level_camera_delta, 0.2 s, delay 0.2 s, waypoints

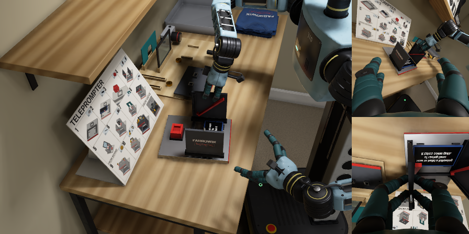R 77 879 1013, -26 97 4, -16 0 -99, 1, tips 18 -8 130, 19 9 130, -19 9 131, -19 -8 130. L 185 810 672, -51 20 83, 66 -53 53, 112, tips 19 66 131, 19 -66 131, -19 -66 131, -19 66 131. Base. Camera 1024, -4 69 72, 100 5 0

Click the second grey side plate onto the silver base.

R500511501500500500499t500526483i500461467m500461468r500538469 L500500500500500500500t500500500r500500500 B500500501
